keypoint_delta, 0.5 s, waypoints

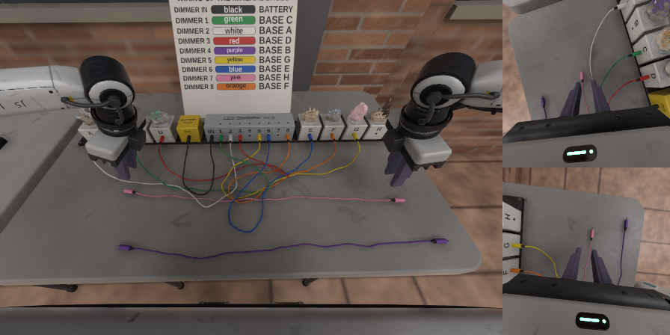R 357 402 280, 29 96 1, -2 1 -100, 26. L -319 403 303, -37 93 5, 13 0 99, 26. Base. Head 0 53. Camera 506, 0 79 61, 100 0 0

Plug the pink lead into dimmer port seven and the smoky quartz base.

R521523498506500490499498491 L504523495497500495503500495 B500500500 E501500
